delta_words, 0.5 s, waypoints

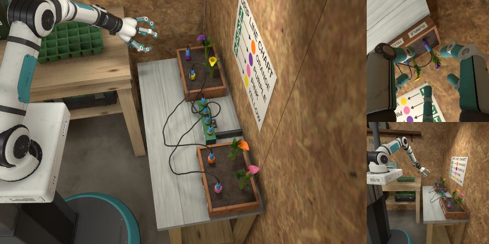R -172 1098 1136, 71 68 21, 65 -74 19, 81, tips 0 -49 147, 46 -15 146, 29 40 146, -28 39 147, -47 -15 146. Base. Camera 1342, -2 84 54, 100 2 0

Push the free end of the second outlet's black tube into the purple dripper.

done
